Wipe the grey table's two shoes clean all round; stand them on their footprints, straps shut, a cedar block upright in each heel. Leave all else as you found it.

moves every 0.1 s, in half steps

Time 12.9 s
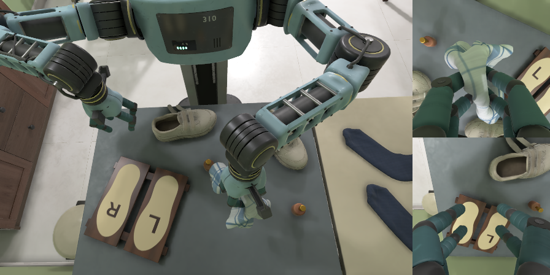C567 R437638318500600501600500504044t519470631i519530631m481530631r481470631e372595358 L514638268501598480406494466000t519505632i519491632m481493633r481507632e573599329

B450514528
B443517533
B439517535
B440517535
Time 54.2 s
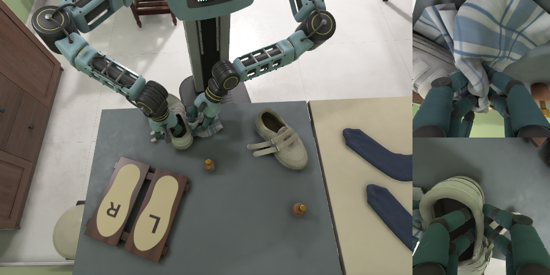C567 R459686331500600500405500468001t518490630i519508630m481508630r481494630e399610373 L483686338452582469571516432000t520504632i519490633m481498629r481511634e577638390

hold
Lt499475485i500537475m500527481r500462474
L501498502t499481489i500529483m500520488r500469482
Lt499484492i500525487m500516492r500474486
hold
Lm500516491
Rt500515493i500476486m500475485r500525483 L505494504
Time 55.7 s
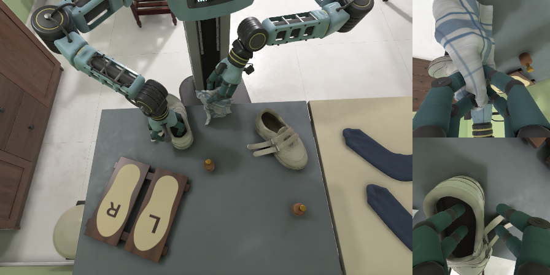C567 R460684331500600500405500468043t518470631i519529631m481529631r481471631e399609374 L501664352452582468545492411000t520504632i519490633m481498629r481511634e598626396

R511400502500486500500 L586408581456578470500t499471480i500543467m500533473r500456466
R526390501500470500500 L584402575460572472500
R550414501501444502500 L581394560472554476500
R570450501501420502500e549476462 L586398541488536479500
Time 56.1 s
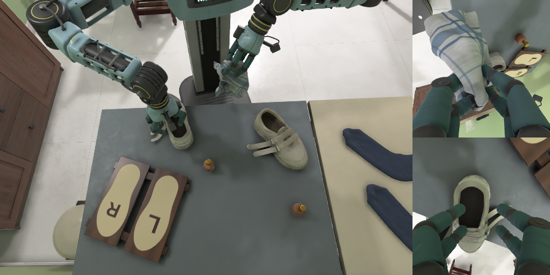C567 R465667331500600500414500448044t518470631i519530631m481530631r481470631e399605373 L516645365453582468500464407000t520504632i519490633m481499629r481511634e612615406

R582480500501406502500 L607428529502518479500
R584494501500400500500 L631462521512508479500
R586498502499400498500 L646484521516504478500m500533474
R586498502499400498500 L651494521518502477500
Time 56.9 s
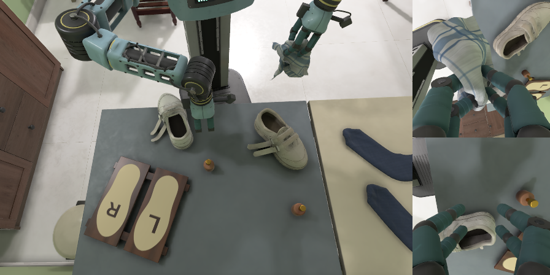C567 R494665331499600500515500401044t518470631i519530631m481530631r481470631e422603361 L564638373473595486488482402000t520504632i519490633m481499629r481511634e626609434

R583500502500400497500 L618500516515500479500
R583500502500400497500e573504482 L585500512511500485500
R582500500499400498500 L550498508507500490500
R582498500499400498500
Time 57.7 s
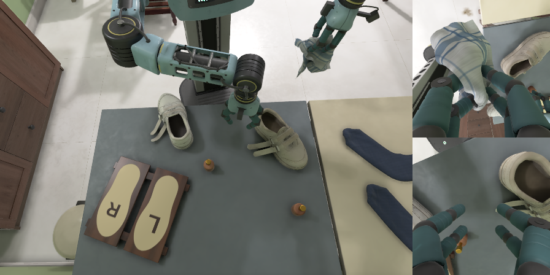C567 R523666332500600501597501476044t518470631i519530631m481530631r481470631e448606356 L578638375481598492486489402000t520504632i519489633m481499629r481511634e628609440

R582498500499400498500e589506510
R580500501499400498500e589508514
R580508501499402498500
R573520502499410498500
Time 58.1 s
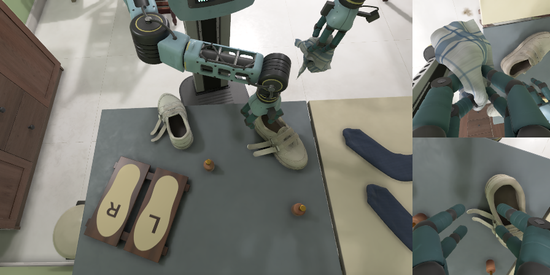C567 R537666332499600501594500534044t518470631i519530631m481530631r481470631e464607359 L578638375481598492486489402000t520504632i519489633m481499629r481511634e628609440

R554538503499434498500
R530546503499458498500
R511534502
hold
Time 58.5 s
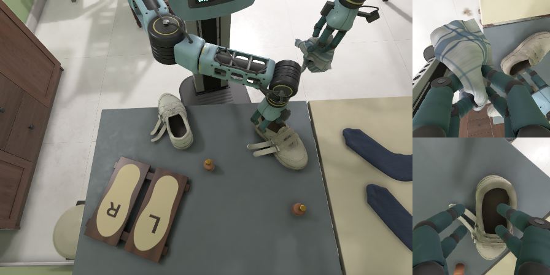C567 R543673332500600501583500556044t518470631i519530631m481530631r481470631e472611362 L578638375481598492486489402000t520504632i519489633m481499629r481511634e628609440

hold
hold
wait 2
R496500501
R493500500 L494498502
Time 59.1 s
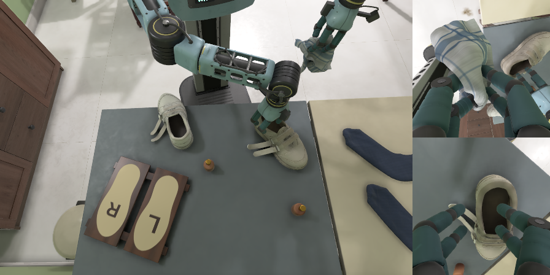C567 R543673332500600500583500556044t518470631i519530631m481530631r481470631e472612362 L578638375481598492486489402000t520504632i519489633m481499629r481511634e628609440

hold
hold
hold
hold
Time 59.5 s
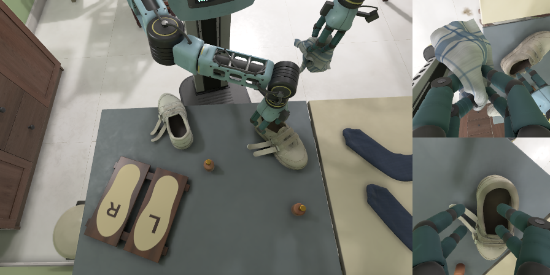C567 R542673332500600500583500556044t518470631i519530631m481530631r481470631e471612361 L578638375481598492486489402000t520504632i519489633m481499629r481511634e628609440

R498498501
hold
Rt500503500i500498500m500498500r500502500
R496512501t500505500i500496500m500495500r500505500
R494528499t500505500i500496500
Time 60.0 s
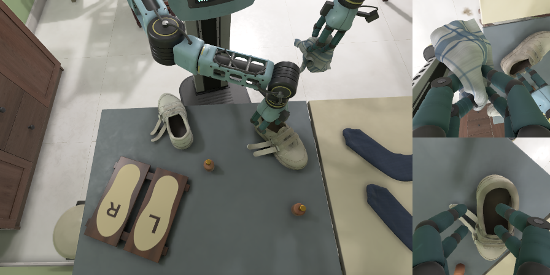C567 R542674331500600500583500556038t518473631i519527631m481527631r481473631e472612362 L578638375481598492486489402000t520504632i519489633m481499629r481511634e628609440

R494542499499498498500t500506500i500496500m500495500r500505500
R496544501t500506500i500496500m500495500r500505500
R496544501t500506500i500496500m500495500r500505500
R497542502500500500500t500506500i500496500m500495500r500504500
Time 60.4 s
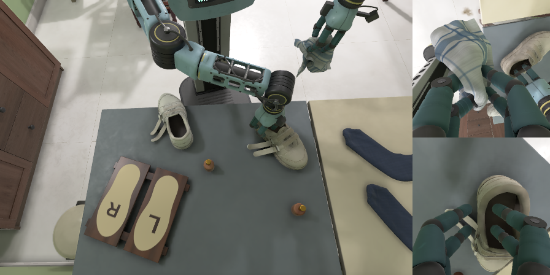C567 R542682331500600500583500556026t518481631i519523631m481521631r481478631e471616362 L578638375481598492486489402000t520504632i519489633m481499629r481511634e628609440

R497532502t500506500i500496500m500495500r500504500
Rt500506500i500496500m500495500r500504500
Rt500506499i500496500m500495500r500504500
Rt500506499i500496500m500495500r500504500
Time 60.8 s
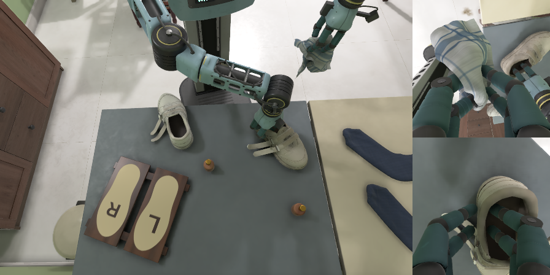C567 R542685331500600500583500556014t518488631i519518631m481516631r481483631e472618362 L578638375481598492486489402000t520504632i519489633m481499629r481511634e628609440

Rt500505500i500496500m500495500r500504500
Rt500499500i500496500m500495500r500504500
Ri500496500m500495500r500504500
Ri500496500m500495500r500504500
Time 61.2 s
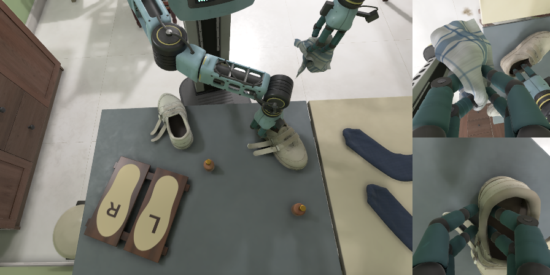C567 R542685331500600500583500556010t518488631i519514631m481510631r481487631e472618362 L578638375481598492486489402000t520504632i519489633m481499629r481511634e628609440

Ri500496500m500495500r500504500
Ri500496500m500498500r500504500
Ri500501500m500501500r500504500
Rt500504498i500494497m500492496r500507497
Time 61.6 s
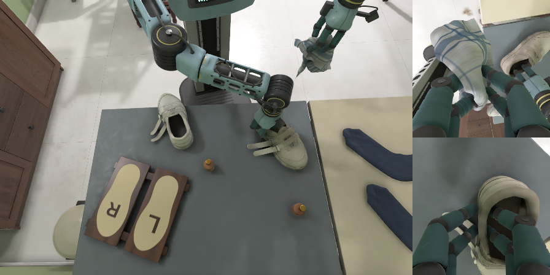C567 R542685331500600500583500556008t518488631i519512631m481509631r481490631e472618362 L578638375481598492486489402000t520504632i519489633m481499629r481511634e628609440

Rt500513494i500481491m500479489r500519490
Rt500521489i500469481m500468479r500530480
Rt500522487i500466476m500464473r500536474
Rr500535474
R497490502 L493504500498500501500
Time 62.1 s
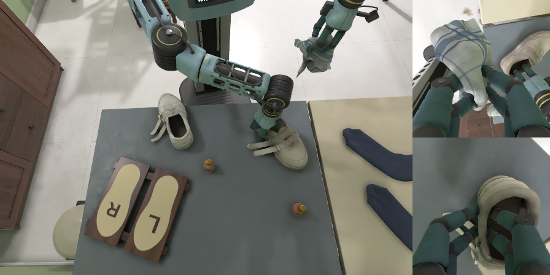C567 R542685331500600500583500556001t518492629i519509630m481506630r481492630e472618362 L578638375481598492486489402000t520504632i519489633m481499629r481511634e628609440

R495468504m500465473e493476497 L479522495496502505500
R479448512500506500500e473466487 L461544487492504513500
R442450532499522498500e420462471 L436570477487508519500e502518499
R401464554499536498500e375470467 L417590471482508526500t499482490i500528485m500518490r500471484e498520494
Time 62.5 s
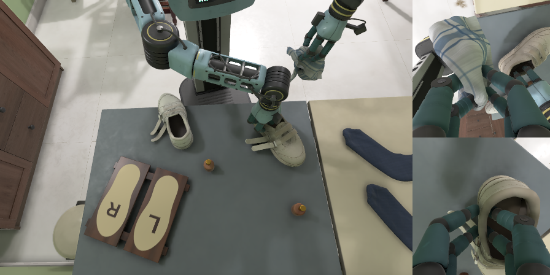C567 R537678334500600500586500551001t518492629i519509630m481506630r481492630e467613360 L571646372473596488485483403000t520504632i519489633m481499629r481511634e628611440

R371480571500546500500e348474471 L405604468479510530500t499479488i500532481m500522487r500467480e499530491
R365494576502548499500e355484487 L399610467478510531500t499477486i500535477m500525483r500464476e495538484
R384512569503544500500e380492498 L402612467476510532500t498474484i500539474m500528480r500460473
R419528556503534500500 L409608470477508529500t498472481i500541470m500531476r500457468
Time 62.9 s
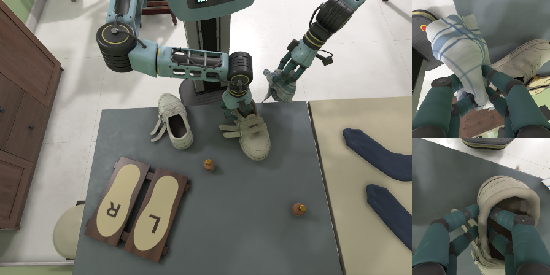C567 R516678345501600499596500527001t518492629i519509630m481506630r481492630e443610356 L554665365456587479483469406000t520504632i519490633m481499629r481511634e627617437

R467534536503522500500 L427602474482506523500t498471480i500543467m500533474r500456466
R505534521 L446590477
R527526513 L464578474495500506500
R531520509 L475562469498498504500
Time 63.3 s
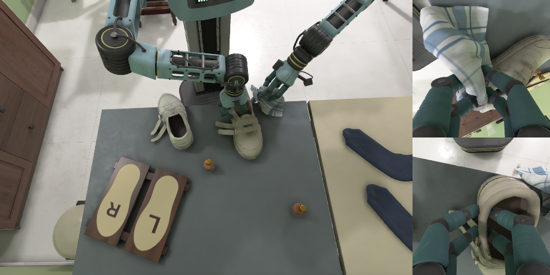C567 R516684349500600501598500520001t518492629i519509630m481506630r481492630e441612356 L545680360449582475484463409000t520504632i519490633m481499629r481511634e625624431

R520514508 L481546464504490505500
R508512504 L487530462512478506500
L492516469523460511500
L496508474533444515500i500542468m500532475r500456467
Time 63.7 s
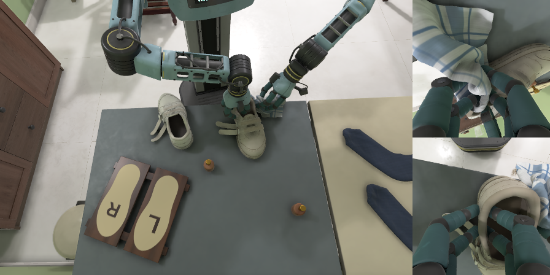C567 R518685349500600500598500520001t518492629i519509630m481506630r481492630e443613356 L544685354448582475500470405000t520504632i519490633m481499629r481511634e622628426

L498504477541432520500t499472481i500541470m500531476r500457468
L496502478545426522500t499471480i500543467m500532474r500456466
R497504502t500520489i500466476m500464472 L498502480546424523500
L496502481545428522500
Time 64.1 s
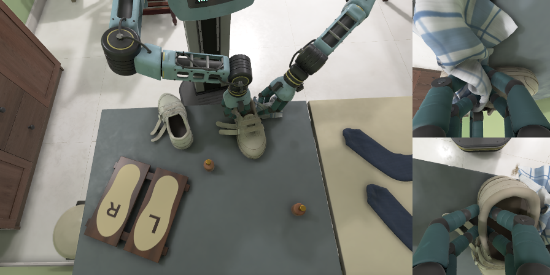C567 R518685349500600500598500520001t518492629i519509630m481506630r481492630e443613356 L544686350449582474543498410000t520504632i519490633m481499629r481511634e620630423

L498500484537440517500
L498500487527456513500
L498498494516474508500i500542469m500532475r500456467
Lt499477486i500535477m500525483r500463476
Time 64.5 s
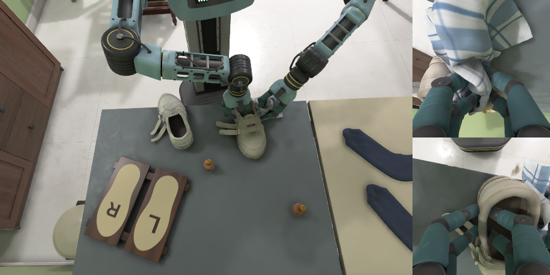C567 R518685349500600500598500520001t518492629i519509630m481506630r481492630e444613356 L543686348449582474563515424000t520504632i519490633m481499629r481511634e619631422

Lt499483491i500527485m500517490r500471484
Lt499484492i500525487m500515492r500473486
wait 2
L492500520
L485502551
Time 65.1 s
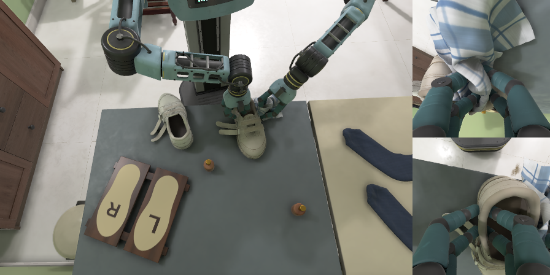C567 R518685349500600500598500520001t518492629i519509630m481506630r481492630e444613356 L543686350449582474563516424000t520504632i519490633m481499629r481511634e619631422

L476504576
L472502587r500473485
L485500548t498481489i500530483m500519488r500469481
Rr500534476 L503498490t498478487i500533479m500523485r500465478
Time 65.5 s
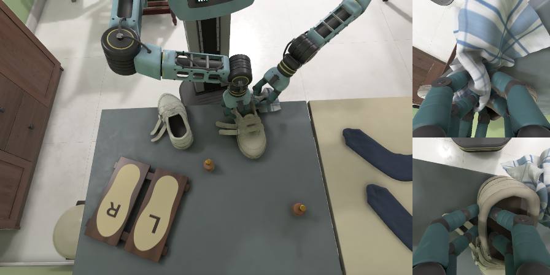C567 R518685349500600500598500520001t518492629i519509630m481506630r481492630e443613356 L540686361449582474564515424000t520504632i519490633m481499629r481511634e622630428

L515500439t499476485i500537476m500526482r500462474
L516500417t499475484i500538474m500528480r500460472
L505500452t499480489i500530482m500520488r500468481
L493498510t499482491i500528485m500517490r500471484
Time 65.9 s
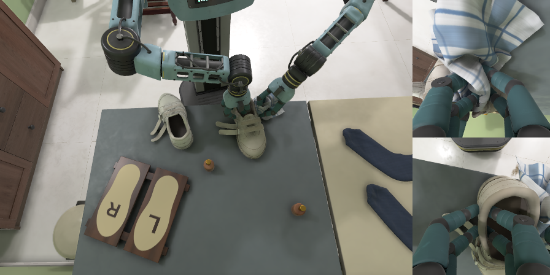C567 R518685349500600500598500520001t518492629i519509630m481506630r481492630e443613356 L543687350448582475563516424000t520504632i519490633m481499629r481511634e619631423

L480498561t499480488i500531481m500521487r500467480
L472498584t498477486i500535478m500524484r500463476
L485500551t498475484i500538474m500528480r500460472
L504500495t499473482i500541470m500530477r500457468
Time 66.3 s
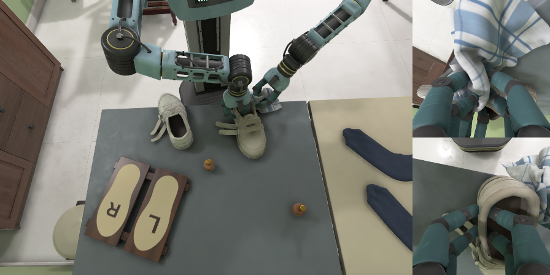C567 R518685349500600500598500520001t518492629i519509630m481506630r481492630e443613356 L540686360449582474564516424000t520504632i519490633m481499629r481511634e622631428

L513500443t499471480i500543467m500532474r500456465
L516500419i500542468m500532475r500456466
L505498452t499477486i500535477m500525483r500463476
L493498510t499480488i500531481m500521487r500467480
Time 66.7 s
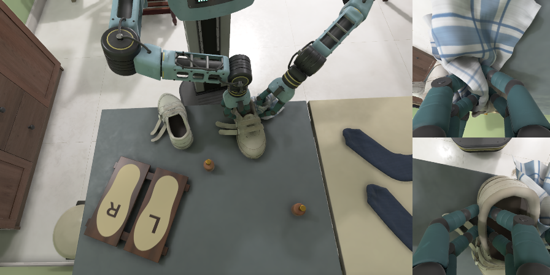C567 R518685349500600500598500520001t518492629i519509630m481506630r481492630e443613356 L542687350448582475563516424000t520504632i519490633m481499629r481511634e619632423

L480498561t499477486i500535478m500524484r500463476
L473500586t498475484i500538474m500527480r500460472
L483500552t498473482i500541470m500530477r500457468
Rt500520489m500464471 L502500496t499471480i500543467m500532474r500455465
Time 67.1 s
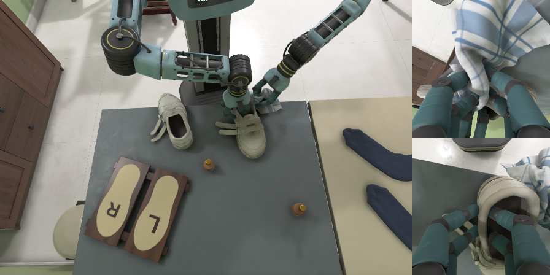C567 R518685349500600500598500520001t518492629i519509630m481506630r481492630e443613356 L540686360449582474564516424000t520504632i519490633m481499629r481511634e622631428

L513500443
L516500419
L505500452t499472481i500542469m500531476r500456467
L493498510t499473482i500541470m500530477r500457468
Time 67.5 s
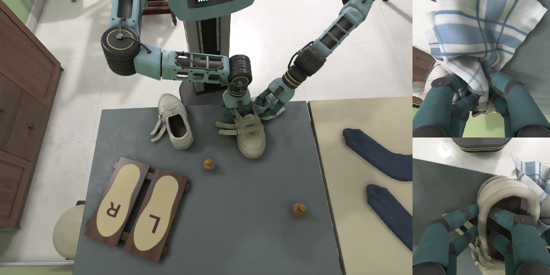C567 R518685349500600500598500520001t518492629i519509630m481506630r481492630e443613356 L542687350448582475563516424000t520504632i519490633m481500628r481511634e619632423

L478498562t499471480i500543467m500532474r500455465
L472500587
L484500553
L502500496m500532475
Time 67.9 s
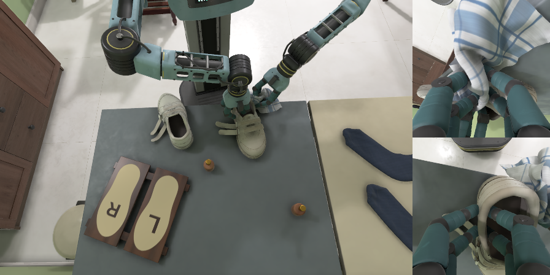C567 R518685349500600500598500520001t518491629i519508630m481506630r481492630e443613356 L540686360449582474564516424000t520504632i519490633m481500628r481511634e622632428

L513500443
L516500419
L505500452t499472481i500542469m500531476r500456467
L493498510t499473482i500541470m500530477r500457468
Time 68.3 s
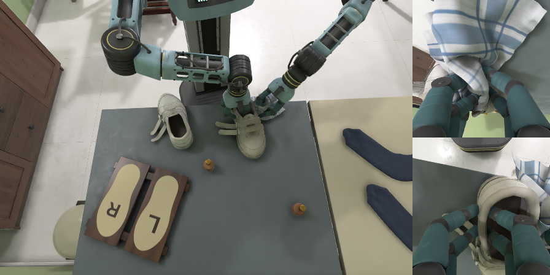C567 R518685349500600500598500520001t518492629i519508630m481506630r481492630e443613356 L542687350448582475563516424000t520504632i519490633m481500628r481511634e619633423

L486498542t498471480i500543467m500532474r500455465
L488500538
Lm500532475
hold
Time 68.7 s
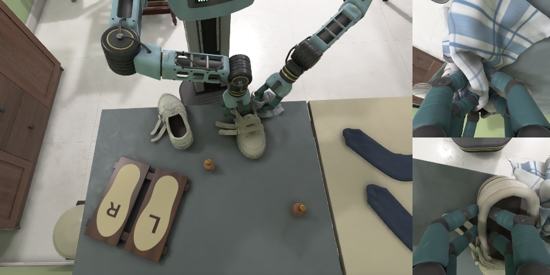C567 R518685349500600500598500520001t518492629i519508630m481506630r481492630e443613356 L541686355448582474563516424000t520504632i519490633m481500628r481511634e620632426

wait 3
L498496504
L509478506
L523458508499502498500
L537438503491514494500t499473482i500540471m500529478r500458469
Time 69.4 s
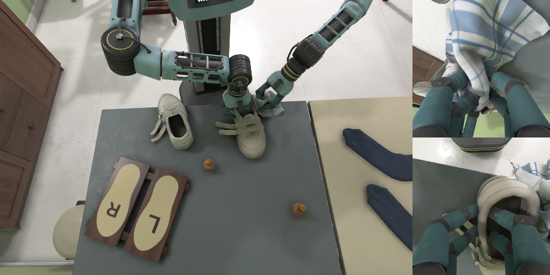C567 R518685349500600500598500520001t518492629i519508630m481506630r481492630e443613356 L542685355448582474563516424000t520504632i519490633m481500628r481512634e621631427

L543432494480532490500t499479488i500533480m500522486r500465478
L535446477468552486500i500532481m500521487r500466479
L523468464459566480500t499477486i500536477m500525483r500463475
L513484456453574480500t499479488i500532481m500522487r500466479
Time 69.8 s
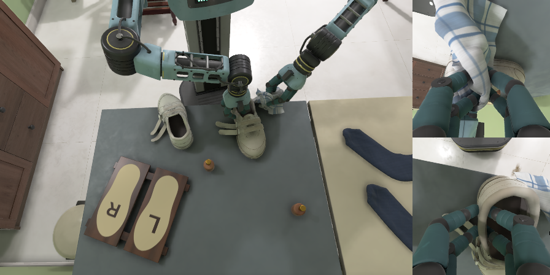C567 R518685349500600500598500520001t518492629i519508630m481506630r481492630e443613356 L549674353448582474543499410000t520504632i519490633m481499629r481512634e623627428

L509490454449578477500t499482490i500529484m500518490r500469483
L509490454449578477500t499479488i500532481m500522487r500466479
Rm500464470r500533477 L507490455449578477500t499477486i500536477m500525483r500462475
L507490455448578476500t499479488i500533480m500522486r500466479
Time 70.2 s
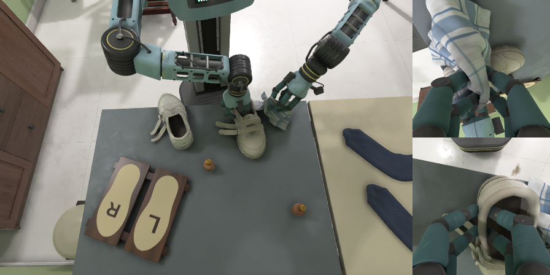C567 R518685349500600500598500520001t518492629i519508630m481506630r481492630e443613356 L551673345447581475497469405000t520504632i519490633m481499629r481511634e621628423

L509488454446578477500t499477486i500536477m500525483r500462475
L509488454446578477500t499474483i500539473m500528479r500459471
L509490454448578479500t499472481i500542469m500531476r500457467
L509490454446578477500t499471480i500543467m500532474r500455465e481498467
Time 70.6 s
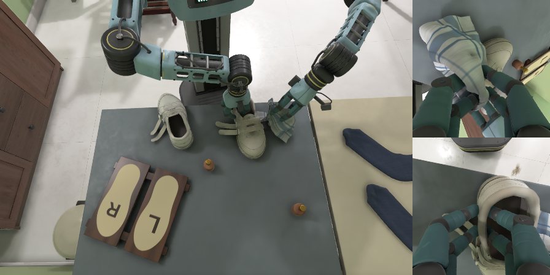C567 R518685349500600500598500520001t518492629i519508630m481506630r481492630e443613356 L552671337447581475452446430000t520504632i519490633m481499629r481511634e618629418

L507490455446578477500
L504492455448576479500
L499502454453570480500
L479522451465550486500
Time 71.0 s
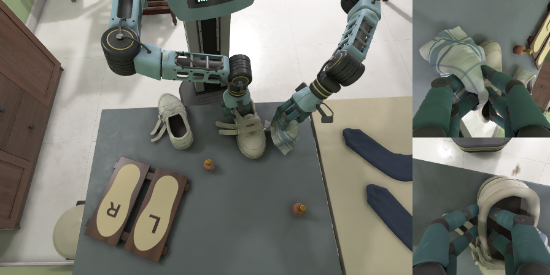C567 R518685349500600500598500520001t518492629i519508630m481506630r481492630e443613356 L553670329446580475423441476000t520504632i519490633m481500629r481511634e614629413

L459540450
L444546464490510497500
L442542481
L444538494
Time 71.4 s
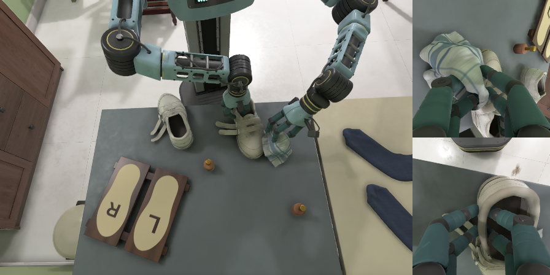C567 R518685349500600500598500520001t518492629i519508630m481506630r481492630e443613356 L546677322445580475419442492000t520504632i519490633m481500629r481511634e607633406

L448534500
L464522501t498476485i500537475m500526482r500461474
L481512501t498481490i500529483m500518489r500469482
Lt499484492i500525487m500514493r500473486
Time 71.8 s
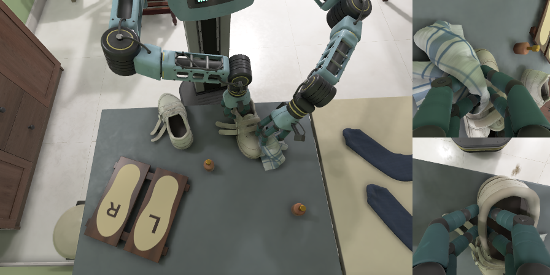C567 R518685349500600500598500520001t518492629i519508630m481506630r481492630e443613356 L539681321445580475419442492000t520504632i519489633m481500629r481512634e604635404

hold
Lt499482490i500529484m500518490r500469483
Lt499479488i500533480m500522486r500465479
Lt499477486i500536477m500525483r500462475
Lt499475483i500539473m500528480r500459471
Lt499472481i500542469m500530476r500456467
Lt499471480i500543467m500532474r500455465
L499502486
L503504446m500531475
L491506420
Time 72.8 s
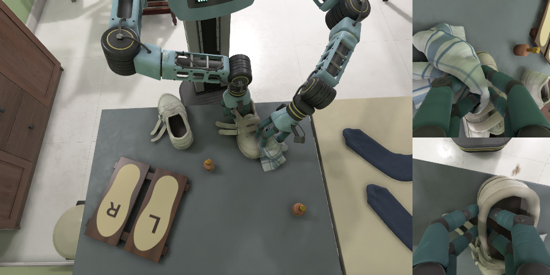C567 R518685349500600500598500520001t518492629i519508630m481506630r481492630e443613356 L539682319445580475419442491000t520504632i519490633m481500628r481512634e602635402

L463504428t499474482i500540471m500529478r500458469
L437500471t499471480i500543467m500531475r500455465
L433496531
L464498570t499472481i500542469m500530476r500456467
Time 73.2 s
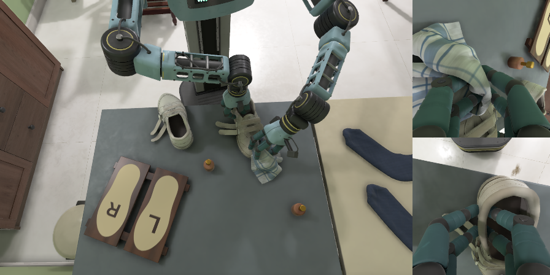C567 R518685349500600500598500520001t518492629i519508630m481506630r481492630e444613356 L532682311445580475419442491000t520504632i519490633m481500628r481512634e593634395

L530500572t499477486i500536477m500524484r500462475
L573504536t499475483i500539473m500527480r500459471
L569510472t499472481i500542469m500530477r500456467
L524510431t499471480i500543467m500531475r500455465
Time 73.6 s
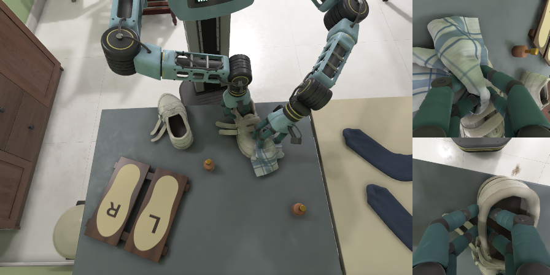C567 R518685349500600500598500520001t518492629i519508630m481506630r481492630e443614356 L538682318445580474419442491000t520504632i519490633m481500628r481512634e601635401

L472506431
L437500471
L433498531
Rt500519490i500466475m500463469 L463500569
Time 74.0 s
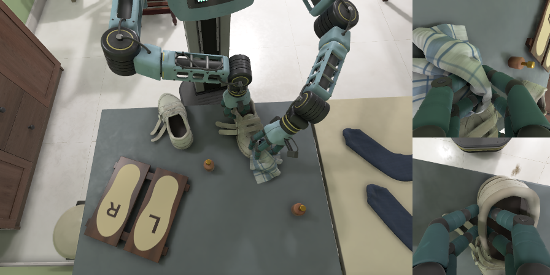C567 R518685349500600500598500520001t518492629i519508630m481506630r481492630e444613356 L532682311445580475419442491000t520504632i519490633m481500628r481512634e593634395

L529502571
L571504537
L568510475
L525510432
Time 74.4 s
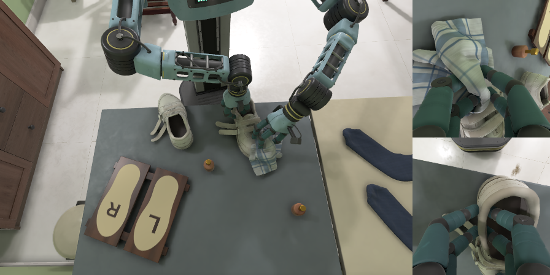C567 R518685349500600500598500520001t518491629i519508630m481506630r481492630e443614356 L538682318445580474419442492000t520503632i519490633m481501628r481512634e601635401

L472506431m500530476
L439500470
L433498531
L463500569
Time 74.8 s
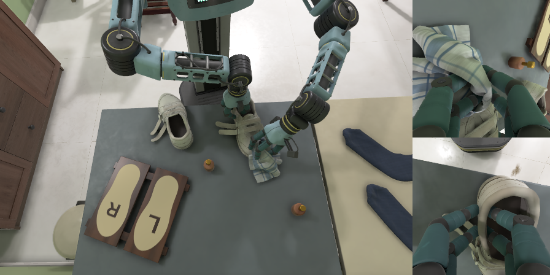C567 R518685349500600500598500520001t518491629i519508630m481506630r481492630e444613356 L532683311445580475419442491000t520503632i519490633m481501628r481512634e593634395

L529500571
L573504536
L568510475
L525510432
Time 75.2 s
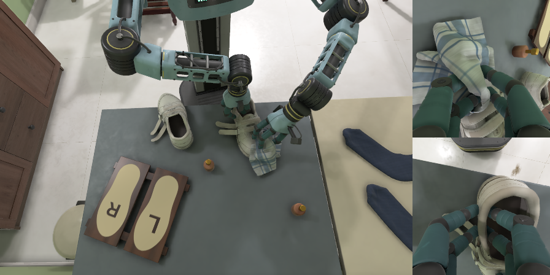C567 R518685349500600500598500520001t518491629i519508630m481506630r481492630e443614356 L538682318445580474419442492000t520503632i519490633m481501628r481512634e601635401

L472506431
L439500470
L432498532
L463500569
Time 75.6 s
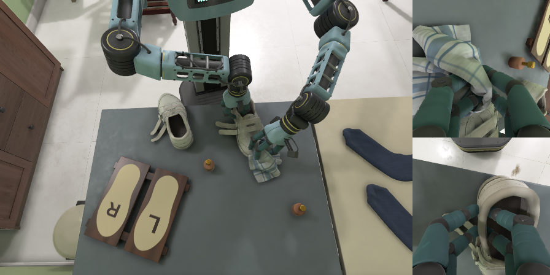C567 R518685349500600500598500520001t518491629i519508630m481506630r481492630e444613356 L533683310445580475419442491000t520503632i519490633m481501628r481512634e593634395

L529502571
L573504536
L568510475
L525510432
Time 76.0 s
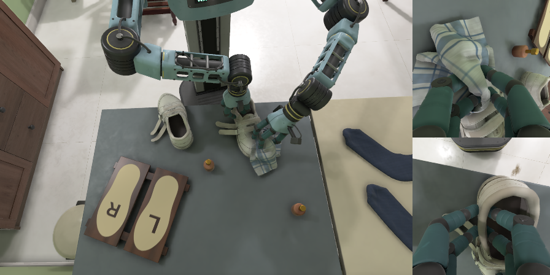C567 R518685349500600500598500520001t518491629i519508630m481506630r481492630e444614356 L537682319445580474419442492000t520503632i519490633m481501628r481512634e601635401

L472506431
L438500468
L433498531
L463500569
